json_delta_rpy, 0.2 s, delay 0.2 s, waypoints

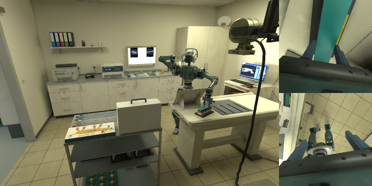R 319 -149 430, 0 0 -100, 0 -100 0, 110. L 552 477 90, 1 0 -100, -27 -96 0, 51. Base. Camera 2361 906 876, -72 -61 -34, -64 77 -1

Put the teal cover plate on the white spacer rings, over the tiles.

{"right": {"position": {"x": 0.1, "y": 0.0, "z": 0.4}}, "left": {"position": {"x": -0.4, "y": 0.9, "z": -0.9}, "rotation": {"roll": 0.3, "pitch": 0.4, "yaw": -0.5}, "grip": 0.57}, "base": {"forward": 0.4, "left": -0.3, "turn_left": 0.0}}
